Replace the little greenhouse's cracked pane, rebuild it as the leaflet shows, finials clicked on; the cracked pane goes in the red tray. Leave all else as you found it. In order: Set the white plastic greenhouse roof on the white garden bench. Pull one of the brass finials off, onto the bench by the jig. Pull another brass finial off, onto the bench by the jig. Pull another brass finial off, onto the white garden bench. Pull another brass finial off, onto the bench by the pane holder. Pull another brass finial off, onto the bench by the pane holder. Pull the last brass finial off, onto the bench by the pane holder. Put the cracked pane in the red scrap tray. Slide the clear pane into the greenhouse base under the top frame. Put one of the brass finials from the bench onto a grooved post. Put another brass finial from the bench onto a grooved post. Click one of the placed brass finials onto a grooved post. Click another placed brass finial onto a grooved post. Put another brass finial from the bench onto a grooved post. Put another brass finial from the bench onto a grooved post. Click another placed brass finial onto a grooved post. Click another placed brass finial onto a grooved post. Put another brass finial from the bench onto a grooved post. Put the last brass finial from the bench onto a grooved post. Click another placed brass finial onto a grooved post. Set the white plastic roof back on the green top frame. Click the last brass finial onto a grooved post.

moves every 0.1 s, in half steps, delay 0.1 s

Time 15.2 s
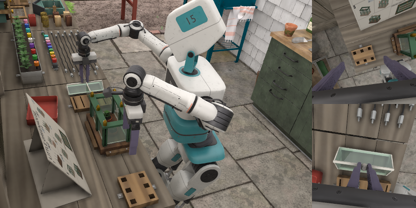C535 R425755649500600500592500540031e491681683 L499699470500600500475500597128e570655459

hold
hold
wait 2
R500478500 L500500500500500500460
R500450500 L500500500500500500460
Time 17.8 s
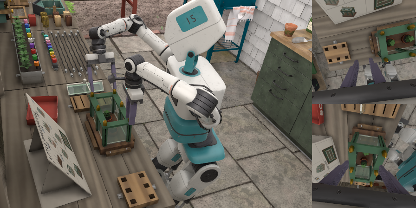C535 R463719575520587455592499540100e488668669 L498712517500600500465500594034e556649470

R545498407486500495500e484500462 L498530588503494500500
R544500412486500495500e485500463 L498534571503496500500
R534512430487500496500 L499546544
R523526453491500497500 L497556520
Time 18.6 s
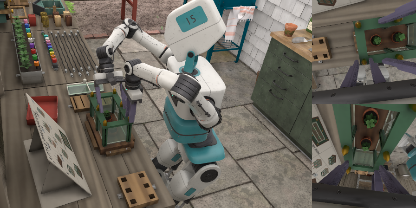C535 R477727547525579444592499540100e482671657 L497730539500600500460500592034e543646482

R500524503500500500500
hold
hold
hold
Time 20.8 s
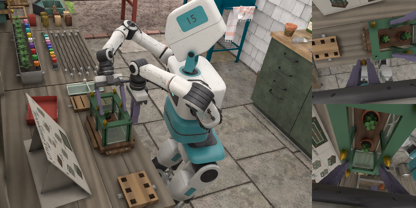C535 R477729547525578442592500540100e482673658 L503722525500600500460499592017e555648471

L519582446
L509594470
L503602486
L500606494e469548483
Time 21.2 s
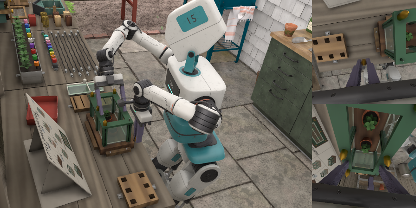C535 R477729547525578442592500540100e482673658 L508739513500600500460500592017e558660459

L499604499e464558482
L497590500e467554485
L497570500e474540492
L499550501e483530495
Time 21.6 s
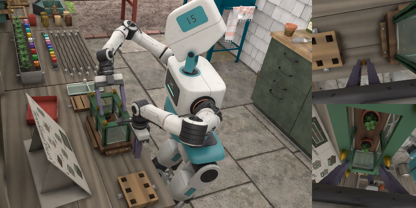C535 R477729547525578442592500540100e482673658 L508762512500600500460500592017e551671455

L500532500500500500517e490522496
L499516499
L496508499
hold
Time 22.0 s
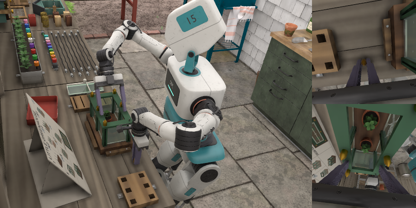C535 R477729547525578442592500540100e482673658 L508770512500600500460500592017e548676455

hold
hold
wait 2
L500478500
L500452500
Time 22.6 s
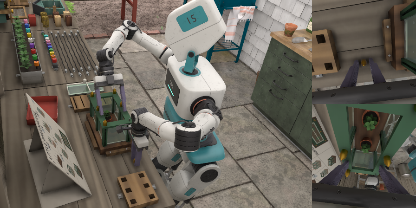C535 R477729547525578442592500540100e482673658 L508770512500600500460500592034e548676455

L499426499
L497410497
L499402499e528462505
L497398500e526460511
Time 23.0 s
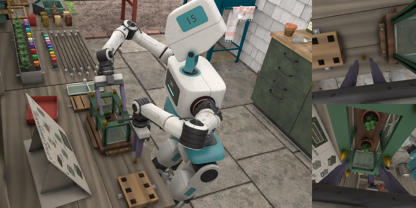C535 R477729547525578442592500540100e482673658 L508754512500600500460500592034e553672454

L493398502e517464514
L487400504e506466517
L466408512e486462528
L444424521e465462541
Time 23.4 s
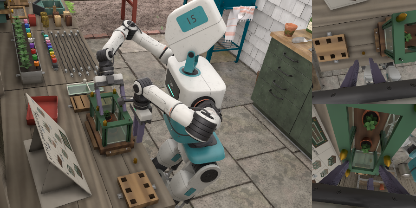C535 R477729547525578442592500540100e482673658 L507731513500600500460500592034e557663457

L424448529e446468550
L410472535e433476558
L402490538e429486562
L403502537
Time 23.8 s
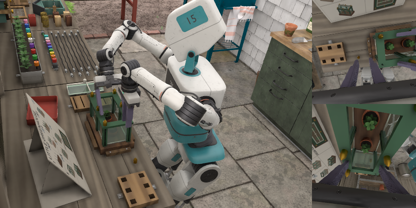C535 R477729547525578442592500540100e482673658 L492718519501600500460500592034e546656468

L413510532
L428518525
L452536515
L477554506
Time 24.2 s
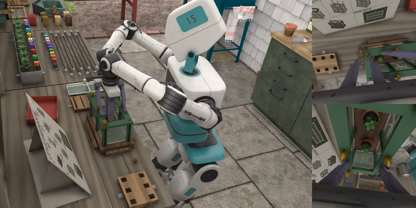C535 R477729547525578442592500540100e482673658 L473719526501600500460501592034e531657480

L492552500e494512494
L496540499501500501466
L496524499
L499512499
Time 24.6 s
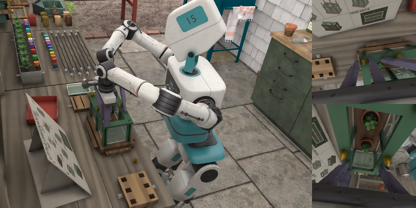C535 R477729547525578442592500540100e482673658 L470729527500600500460500592034e529660480

L499504499
hold
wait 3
L499486499
L500470497
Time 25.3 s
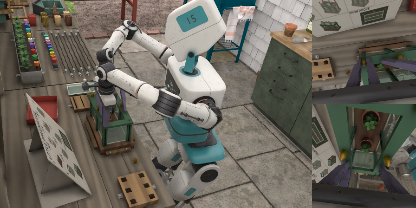C535 R477729547525578442592500540100e482673658 L470731527500600500460500592017e528661480

L503450491
L505452480
L514472457
L525498435e540500456
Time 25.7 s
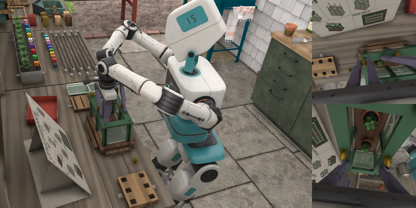C535 R477729547525578442592500540100e482673658 L471722525500600500460500592017e531658479

L531520419
L533538418
L527564429
L520584445
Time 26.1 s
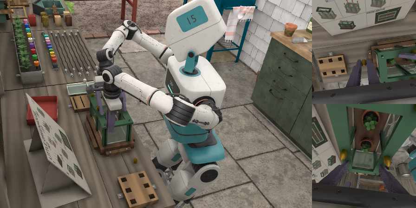C535 R477729547525578442592500540100e482673658 L478725509500600501460499592017e541661467

L512598467e511534472
L503604486e496530485
L499604496e487534490
L499602499e484536493
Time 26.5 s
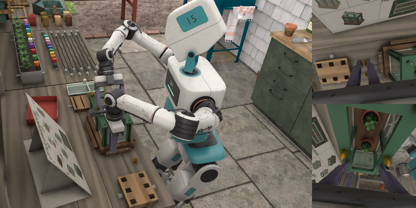C535 R477729547525578442592500540100e482673658 L482745501500600500460500592017e544670460

L497590500
L497572500
L499550499
L499532499500500500517
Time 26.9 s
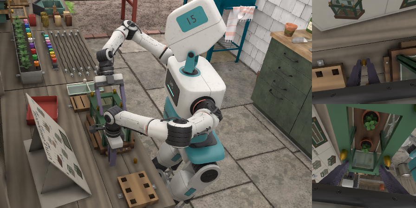C535 R477729547525578442592500540100e482673658 L482765501500600500460500592017e540677459

L499518499
L497510500
hold
hold
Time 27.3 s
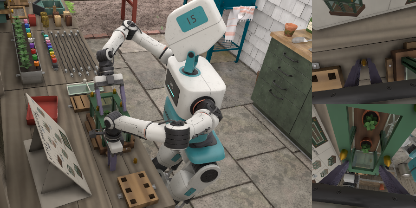C535 R477729547525578442592500540100e482673658 L482770501500600500460500592033e539679459

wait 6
L500504500
hold
L499502499
hold
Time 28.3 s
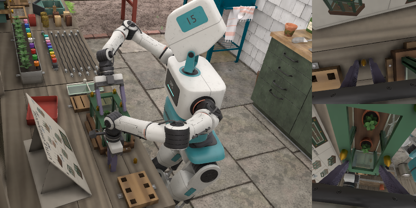C535 R477729547525578442592500540100e482673658 L482770501500600500460500592034e539679459

R500520503 L497498500
R500502503 L497478500
R499478504 L499454499
R496450507 L500426500e517466503
R492438517 L501406501e520456505
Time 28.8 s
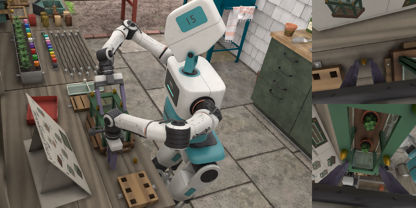C535 R477728548525579443592499540100e482672658 L482765501500600500460500592034e540678458

R482458544 L501398501
R470484568e516504549 L500398500
R464496583e519512558 L499398504
R464502588e519520558 L500400514
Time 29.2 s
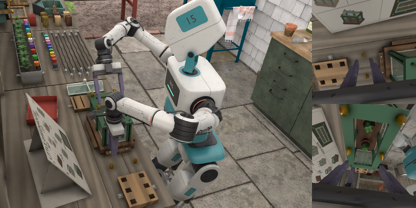C535 R473719557525579444592500540100e485670664 L482743501500600501460499592034e544669460

R470514574e516520546 L502408535
R478528554e510520532 L504422557
R488544530 L505448578
R496554510 L506472595
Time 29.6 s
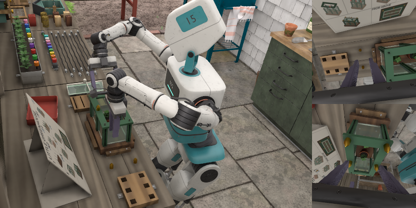C535 R466721572525578443592500540100e489674675 L482722509500600500460500592034e544660466

R499550501 L506488603e468470556
R500538500 L507498605e468472558
R501524501 L507502605e465478561
L506502603e467484566
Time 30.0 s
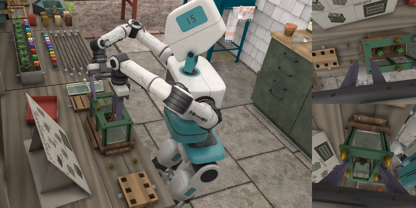C535 R466729574525578443592500540100e488678676 L483718531500600500460500592034e536653478

L504502605e468486570
L504502602e471488573
L504506590
L502514572
